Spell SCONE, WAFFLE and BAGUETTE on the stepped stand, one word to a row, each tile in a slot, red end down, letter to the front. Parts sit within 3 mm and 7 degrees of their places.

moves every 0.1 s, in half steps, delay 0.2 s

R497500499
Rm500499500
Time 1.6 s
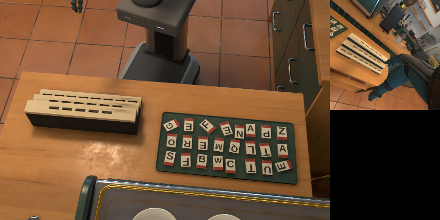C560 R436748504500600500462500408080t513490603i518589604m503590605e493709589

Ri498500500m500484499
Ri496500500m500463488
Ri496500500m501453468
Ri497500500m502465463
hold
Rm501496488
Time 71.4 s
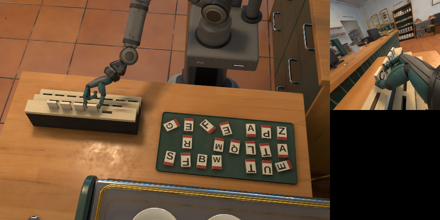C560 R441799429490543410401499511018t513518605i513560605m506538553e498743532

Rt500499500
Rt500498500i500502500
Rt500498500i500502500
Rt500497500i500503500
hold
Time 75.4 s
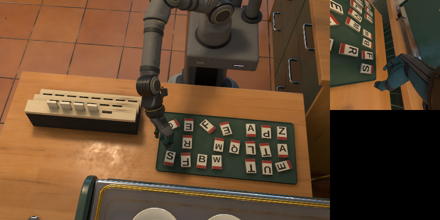C560 R503809397481596482568500427024t513514605i513565606m506536562e506737496

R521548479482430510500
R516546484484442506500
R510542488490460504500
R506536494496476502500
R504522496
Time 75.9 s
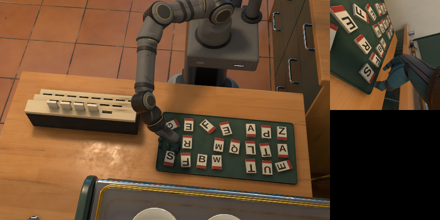C560 R508819392489591460596500472024t513514605i513565606m506536562e500755491

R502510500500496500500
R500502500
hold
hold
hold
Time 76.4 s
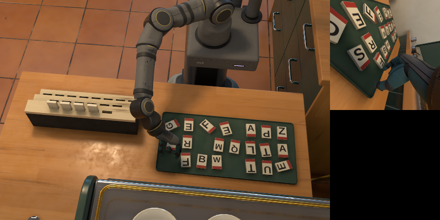C560 R508823391491591459598500480024t513514605i513565606m506536562e500760488

hold
R502500514
R505498530
R507498552
R510498564
R512500562e480482559
R509498548e485488546
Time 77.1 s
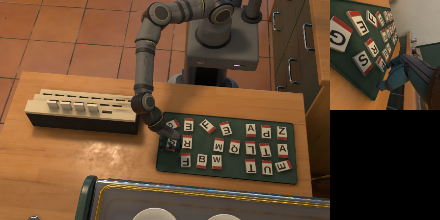C560 R509823397491591459598500479024t513514605i513565606m506536562e498758492

R505500530e491494530
R502498516
hold
hold
R500500502
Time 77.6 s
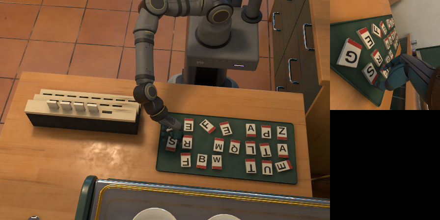C560 R511822405491591458598500479024t513514605i513565606m506536562e495755502

hold
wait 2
R502506504t500498500i500502500
R502512510
R504520516
R504526518
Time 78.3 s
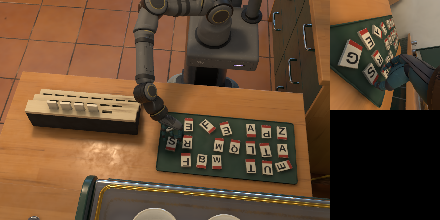C560 R511823406491591459598500479024t513514605i513565606m506536562e495754502

R504528516
R502528512
R500522506
R500516502
R500508500
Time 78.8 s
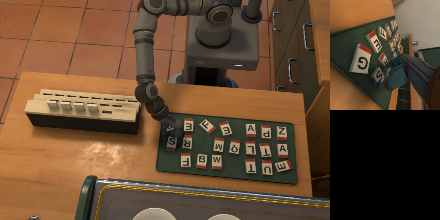C560 R511828410491591459598500479026t513512605i513567606m506536562e494756504

hold
R500502500500502500500
hold
hold
R500500500500500500500t500503500i500497500
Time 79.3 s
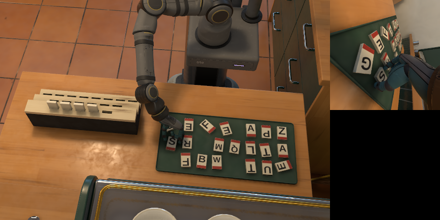C560 R511830410491591459598500479026t512512605i513567606m506536562e493757504

Rt500505500i500495500
Rt500506500
Rt501505500i501493500
Rt501505500
R500502498t501508498i501491498
Rt502521494i503479493m500500498
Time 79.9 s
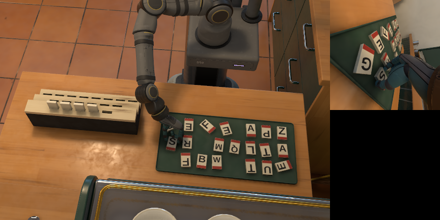C560 R511830410491591458598500479020t512517605i512562606m506536562e493757504

Rt503530489i504470488m500500497
Rt503527490i504473490
Rt503526491i503474491m500500497
R500504502t504526491i500474490m500500497
R500498502t506526491i498473489
R500488502i498474490m500500497
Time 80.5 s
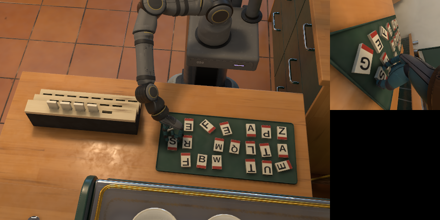C560 R511829410491590458598500479015t511520604i518559605m506536559e493757504

R500462500502504500500t507522493i501478493
R498438504504512500500t504515496i498485496m500500497
R496420512508528498500t506510498i491489497
R494410518514546494500t505510498i497489497m500501498
R491416522520562487500t502510498i501490498
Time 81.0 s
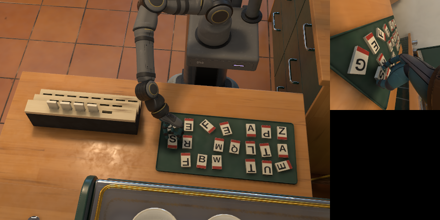C560 R511824410490591460597500476016t512519604i516560606m506536555e494753506

R487426522524570483500t499512498i501489498m500501499
R481438521523574479500t499514497i502487497
R475444521521574477500t499517496i502484496
R469452521519574475500t500518495i503482495
R465456523517574472500t500519494i503481494
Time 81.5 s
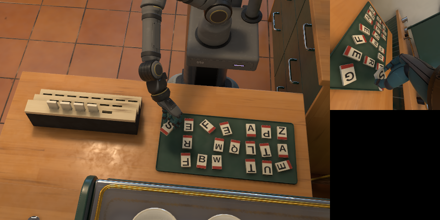C560 R509807415485597479577498437017t516519605i512560605m506537553e503734512

R463460521513576470500t499516496i503484496
R461462521509574468500t498510498i502490498
R457466521505574466500t498508498i501492498
R455468521503574466500
R451470521499574464500i501491498
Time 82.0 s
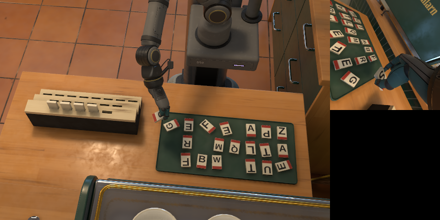C560 R502797421499600496530497405017t514519604i513560605m506537552e514722516

R449472523495572464500t500511498i502489498
R447474521489572464500t500513498i502488498
R445476521485572466500t501513497i502487497
R445478521481572468500
R443480521477570469500t501512497i502488497
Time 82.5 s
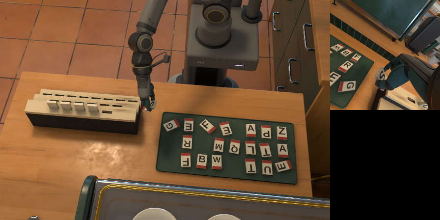C560 R492791425523597488474494404018t513518604i512560605m506537552e520717520

R440482520473570471500t500511498
R440486518469570473500i501489498
R438488516465570477500
R438492514461568481500
R436498512460568485500
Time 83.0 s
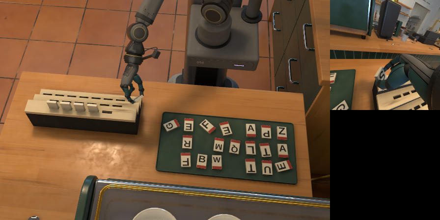C560 R479786429530585456426492433018t513518604i513560605m506537552e523716526

R436502508458568487500e420582574
R436510502454566491500e404614565
R434518496452562497500t501513497i502487497
R440532492456552501500t501515496i502485496
R450542487464538503500t501516496i502484496
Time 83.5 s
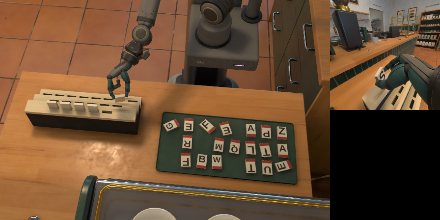C560 R465785430508563422402489482018t512518604i512560605m506537552e510729540

R468544489478522503500t501518496i502482495
R482538490t501515496i502484496
Rt500509498i502490498
R498510498t500508498i502491498
Ri502492498
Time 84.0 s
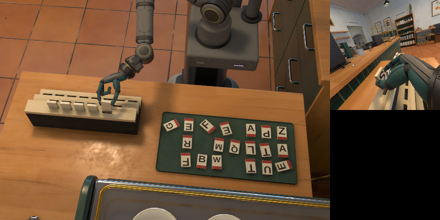C560 R454792428485542411401488511017t512519604i512560605m506537552e496752541

Ri501491498
Rt501511498i501490498
Rt501513497i501488497
Ri502487497
hold
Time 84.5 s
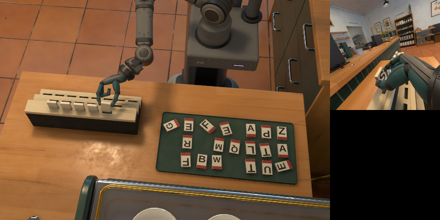C560 R454794428485542411401488511018t512518604i513560605m506537552e495753541

hold
hold
R502502498
R502504498
R502504498500502500500
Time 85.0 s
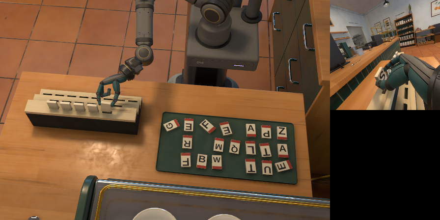C560 R454794428485542411401488511017t512518604i513560605m506537552e495753541

R502504498
R502506498
R504508498
R504508498t502513497
R504508498
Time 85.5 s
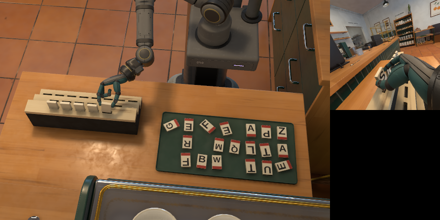C560 R454795428484542411401488512017t512518604i513560605m506537552e495754540

R502508500500500498500
R498510500500500492500
R494510500498500488500
R492510500498500484500
R494510500498500486500
